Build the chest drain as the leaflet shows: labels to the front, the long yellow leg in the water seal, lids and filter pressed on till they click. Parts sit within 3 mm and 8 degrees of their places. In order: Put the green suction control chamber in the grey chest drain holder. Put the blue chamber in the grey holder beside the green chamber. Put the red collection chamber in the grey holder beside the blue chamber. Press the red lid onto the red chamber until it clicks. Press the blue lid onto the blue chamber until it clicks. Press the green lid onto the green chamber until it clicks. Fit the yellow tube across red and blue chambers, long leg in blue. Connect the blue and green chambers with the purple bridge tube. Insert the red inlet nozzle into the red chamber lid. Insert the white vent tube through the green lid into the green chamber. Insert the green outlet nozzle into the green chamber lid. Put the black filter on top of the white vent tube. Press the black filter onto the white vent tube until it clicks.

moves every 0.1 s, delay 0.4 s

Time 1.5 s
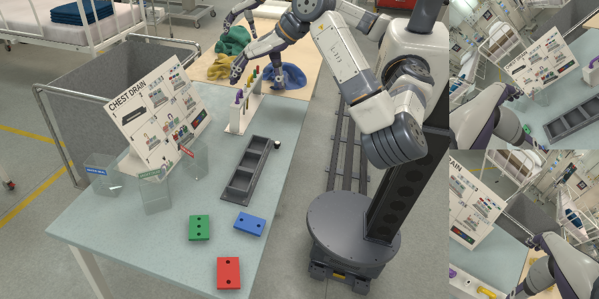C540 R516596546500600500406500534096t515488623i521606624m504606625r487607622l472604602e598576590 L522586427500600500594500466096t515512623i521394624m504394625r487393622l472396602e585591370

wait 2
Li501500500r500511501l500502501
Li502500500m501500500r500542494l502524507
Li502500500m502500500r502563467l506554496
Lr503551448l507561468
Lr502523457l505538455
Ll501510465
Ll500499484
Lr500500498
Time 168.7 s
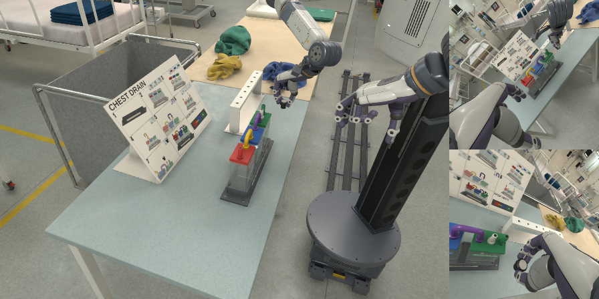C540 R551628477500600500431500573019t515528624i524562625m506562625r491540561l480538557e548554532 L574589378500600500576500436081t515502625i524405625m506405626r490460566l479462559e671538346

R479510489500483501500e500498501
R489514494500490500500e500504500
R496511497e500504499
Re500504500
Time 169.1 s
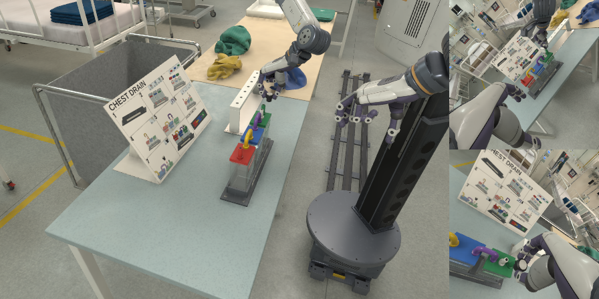C540 R536621471499600502412498547019t515528624i524562625m506562625r491540561l480538557e548545535 L574589378500600500576500436081t515502625i524405625m506405626r490460566l479462559e671538346

Le500497500
hold
hold
hold
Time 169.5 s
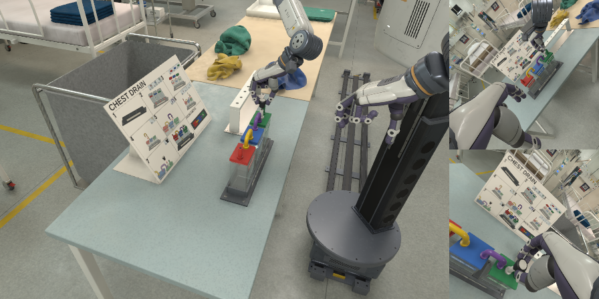C540 R532624469499600502407498535018t515528624i524562625m506562625r491540561l480538557e548545535 L574589378500600500576500436081t515502625i524405625m506405626r490460566l479462559e671538346

hold
R501503501499500500500
R501507502498500500500
hold
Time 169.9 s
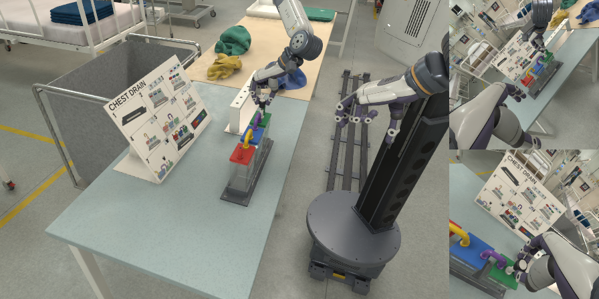C540 R532625469499600502407498536018t515528624i524562625m506562625r491540561l480538557e548545535 L574589378500600500576500436081t515502625i524405625m506405626r490460566l479462559e671538346

R500503501
hold
hold
hold
R500502500
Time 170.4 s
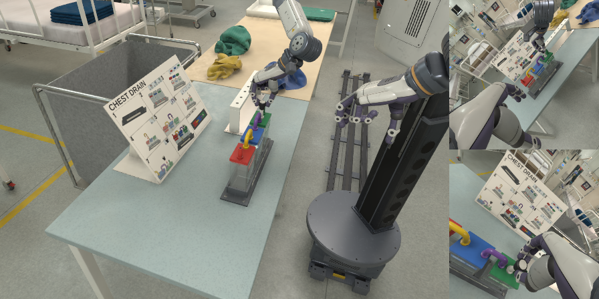C540 R532626469499600500407499536018t515528624i524562625m506562625r491540561l480538557e548546536 L574589378500600500576500436081t515502625i524405625m506405626r490460566l479462559e671538346

R500504500
R500506499
R500506499500500499500
R500506500
R500506500
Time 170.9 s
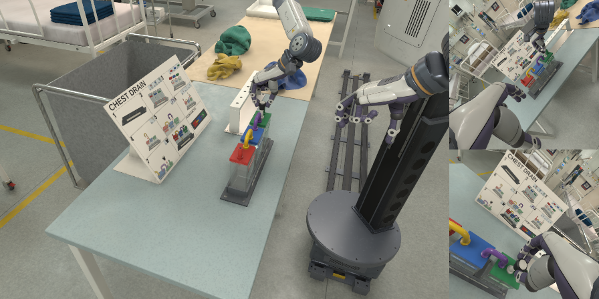C540 R532627469499600500407499536018t515528624i524562625m506562625r491540561l480538557e548546536 L574589378500600500576500436081t515502625i524405625m506405626r490460566l479462559e671538346

hold
hold
hold
Rt501507499i499497499m500497499l500499501
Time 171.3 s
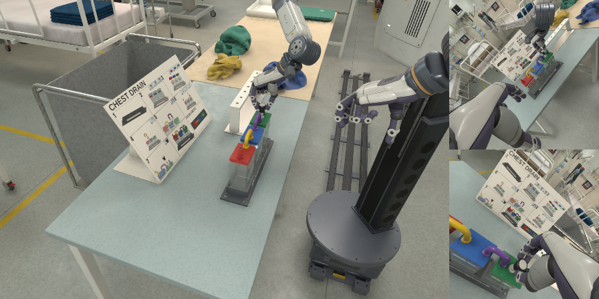C540 R532629469500600500407500536018t515528624i524562625m506562625r491540561l480538557e548548535 L574589378500600500576500436081t515502625i524405625m506405626r490460566l479462559e671538346

Rt500499500i500499500m500499500l500500501
Rt500498500i500502500m500502500l500501500
Rt500496500i500504500m500504500l500501499
Rt500491500i500512500m500513500r500500502l500501500
Rt500492500m500512500r500500503l500500501
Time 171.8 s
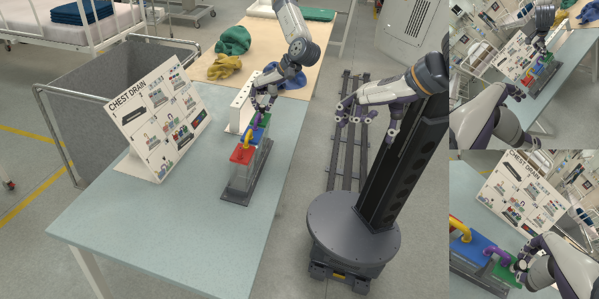C540 R532630469500600500407500536019t515528624i524562625m506562625r491540561l480537557e548548535 L574589378500600500576500436081t515502625i524405625m506405626r490460566l479462559e671538346

Rt500496500m500508500r500501503
Rm500502500r499501503l500500501
Rt500501500r499500502l500501501
Rr500500502
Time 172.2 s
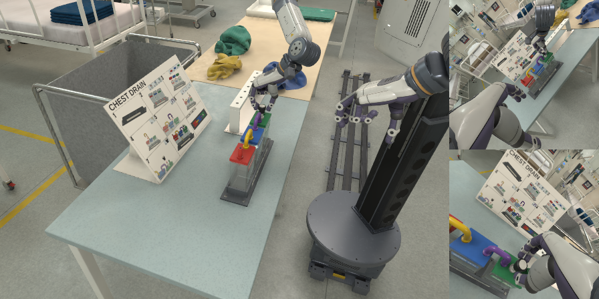C540 R532630469500600500407500536029t515523624i524567625m506567625r491540561l479538557e548548535 L574589378500600500576500436081t515502625i524405625m506405626r490460566l479462559e671538346

R500497500l500501501
R500492500r500500501
R498487501l500500501
R495485502
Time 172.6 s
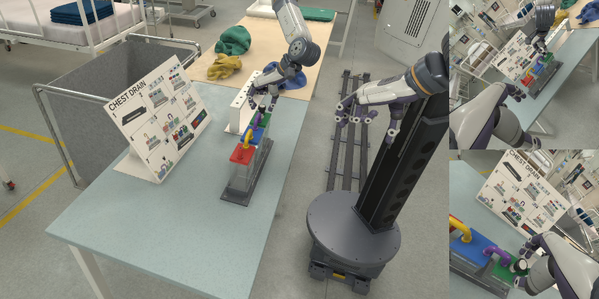C540 R532630469500600500407500536041t515519624i524575625m506575625r490540564l479538558e548548535 L574589378500600500576500436081t515502625i524405625m506405626r490460566l479462559e671538346

R490487504
R485494505
R485500505
R490505504
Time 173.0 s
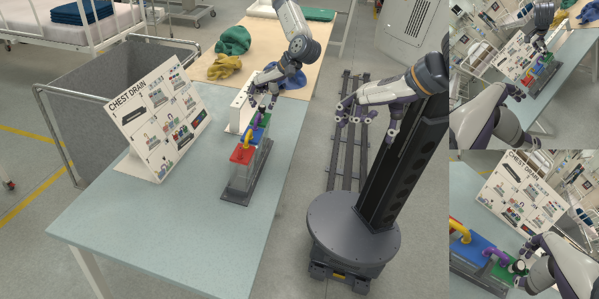C540 R532628469500600500407500536040t515519624i524575625m506575625r490540566l479539559e548547536 L574589378500600500576500436081t515502625i524405625m506405626r490460566l479462559e671538346

R495508502
R498510501
R500511500
R501514500e500504495
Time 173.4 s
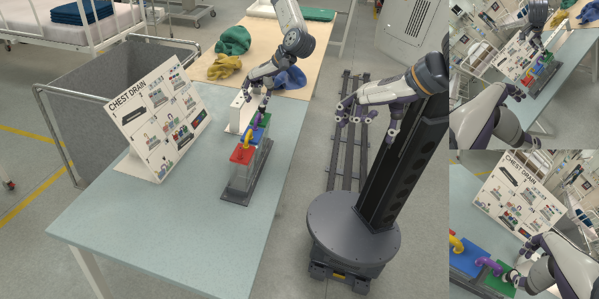C540 R527624471500600500407500536040t515519624i524575625m506575625r490540566l478539560e548545539 L574589378500600500576500436081t515502625i524405625m506405626r490460566l479462559e671538346

R500519501e500507495 Le500501500
R499522502
R499524502
Rt502499502
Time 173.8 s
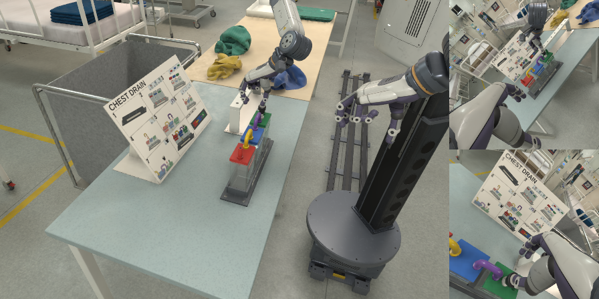C540 R526626471500600499407500536040t515519624i524575625m506575625r490540566l478539560e548547539 L575589378500600500576500436081t515502625i524405625m506405626r490460566l479462559e671538346

R499520502t503498502
R499514503
R499507502t504497503
R499499501t503497502
